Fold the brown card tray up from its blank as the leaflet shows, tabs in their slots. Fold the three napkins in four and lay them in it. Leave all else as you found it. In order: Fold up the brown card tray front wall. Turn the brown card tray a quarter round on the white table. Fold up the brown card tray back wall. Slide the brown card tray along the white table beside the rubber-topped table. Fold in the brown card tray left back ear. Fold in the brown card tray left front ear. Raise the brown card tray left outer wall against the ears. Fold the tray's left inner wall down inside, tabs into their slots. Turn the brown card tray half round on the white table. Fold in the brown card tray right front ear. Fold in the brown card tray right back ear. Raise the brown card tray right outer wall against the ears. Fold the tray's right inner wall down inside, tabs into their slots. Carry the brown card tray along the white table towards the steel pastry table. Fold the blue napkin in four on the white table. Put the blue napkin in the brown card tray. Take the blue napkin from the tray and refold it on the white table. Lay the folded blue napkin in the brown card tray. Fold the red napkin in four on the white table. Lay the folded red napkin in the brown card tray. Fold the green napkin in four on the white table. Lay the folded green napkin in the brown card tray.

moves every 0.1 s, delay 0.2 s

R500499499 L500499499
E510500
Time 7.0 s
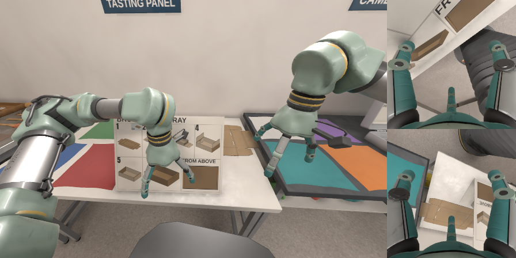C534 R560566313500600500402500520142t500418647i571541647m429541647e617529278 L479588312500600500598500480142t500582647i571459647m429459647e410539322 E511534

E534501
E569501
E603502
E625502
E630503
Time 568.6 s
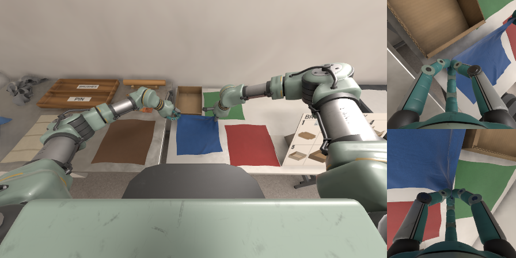C557 R535649368494595530541475588000t500491646i506505647m492502647e588554317 L477649369549584523587451492000t500506648i508494649m494497649e401586304 E500557

hold
R501496491 L501497488
R502494483501499500500 L502495478500499500500
R503493475 L503494468500498500500
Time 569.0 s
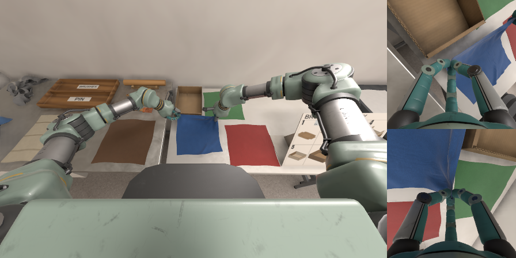C557 R535649368494595530540474588000t500491646i506505647m492502647e589554318 L477648369549584523587451492000t500506648i508494649m494497649e401586304 E500557

R503493473501498499500 L504493465
R503494472 L503494464499498500500
R502496473501498499500 L503496465
R502499472502499500500 L503499466499498500500
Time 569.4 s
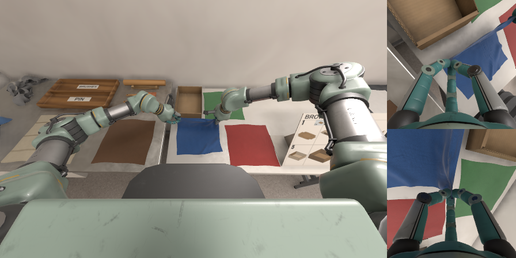C557 R536647361494595531539473588000t500491646i506505647m492502647e592553316 L478647360549584524587451493000t500506648i508494649m494497649e397586301 E500557

R503503471504499500500 L503503466
R503506469505499501500 L504506466500498500500
R503508469506498501500e512514492 L504508466500498500500
R502509469506498502500 L503509467500498500500
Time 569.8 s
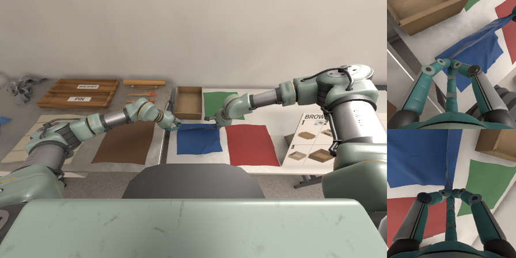C557 R537647352494594534538471588000t500491646i506505647m492502647e596553314 L479647349548584524587451496000t500506648i508494649m494497649e393587297 E500557

R502511470506498501500e513523489 L503510468500498500500
R502512472504499501500e515529486 L502512470499498501500
R502513473502499501500 L503513472499498501500
R503514475501499502500 L502514474499498501500
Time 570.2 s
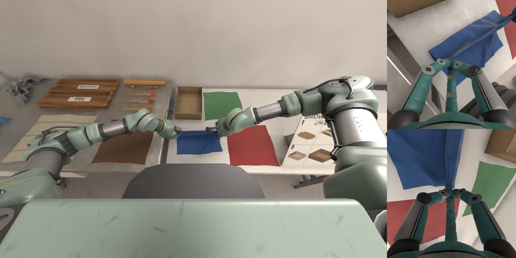C557 R537650343491591540536466587000t500491646i506505647m492502647e601558311 L480651339548584525587451498000t500506648i508494649m494497649e390591292 E500557

R502515476501498502500 L502515475
R502515477 L502515476499498500500
R501515478500498501500e506521489 L502515477
R502513481e507521488 L502513480
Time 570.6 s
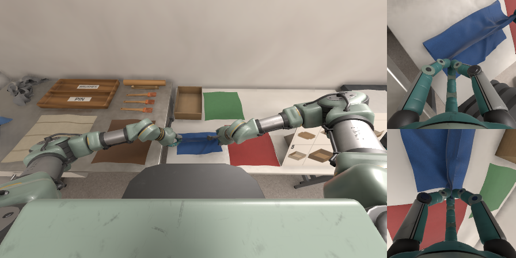C557 R538655336490591541536465587001t500491646i506505647m492502647e605567307 L480655332546585525588452500000t500506648i508494649m494497649e389595288 E500557

R502512483e507521487 L501512483
R502510486 L501510485
R501510487 L501509486
R501509488 L501509487
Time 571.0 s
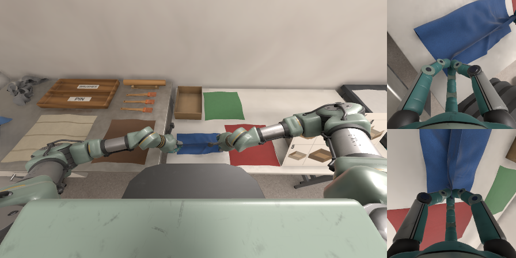C557 R538660329488591541535465587001t500491646i506505647m492502647e607574303 L481660325546585525588452501000t500506648i508494649m494497649e389598284 E500557

R501509488 L501508488
R501506491 L500505491
hold
L500500498
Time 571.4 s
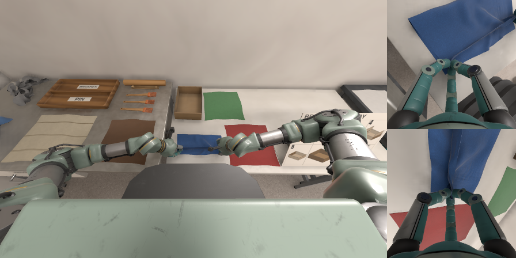C557 R538664326488591541535465587000t500491646i506505647m492502647e608578300 L481664321546585525588452501000t500506648i508494649m494497649e389601282 E500557

hold
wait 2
R499499494
R498499489501500500500 L499498498500499501500
R498500485 L499499497
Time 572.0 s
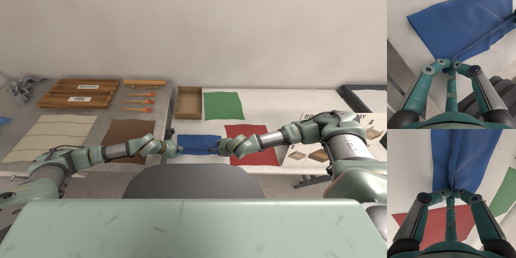C557 R539664325488591541535465587000t500491646i506505647m492502647e608579300 L481664320546585525588452501000t500506648i508494649m494497649e389602281 E500557

R498500485501499500500
R499500489 L500499497
hold
hold
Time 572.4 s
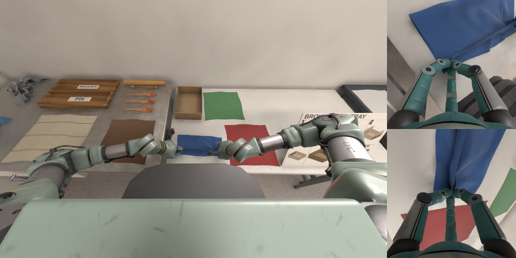C557 R538665321488590541534465587000t500491646i506505647m492502647e608581299 L481664320545585526588453502000t500506648i508494649m494497649e389602281 E500557

hold
R499499499i483489488 Lt500484491
Rt500507496i490493492m512495492 Lt500491493i485510489m514508489
Rt500496499i503500497m499503497e501505497 Lt500506497i500501495m499499495
Rt500488500i512506499m490508499 L500498498t500513498i510495497m488492497
Rt500487500i514507500m488510500 Lt500516500i512494498m486490499
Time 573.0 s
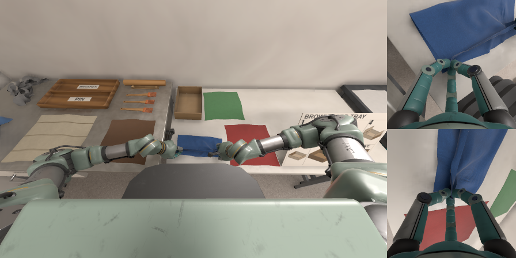C557 R538665320488590541534465587001t500491646i506505647m492502647e608582298 L481664319545586526588453502000t500506648i508495649m494497649e389602281 E500557

R500498498500501500500t500491501 L500497498500501499500i511494500m487491501
Ri505503501m495503501 Lt500505501i505497501m494496501
hold
R499498499 Lm500501500
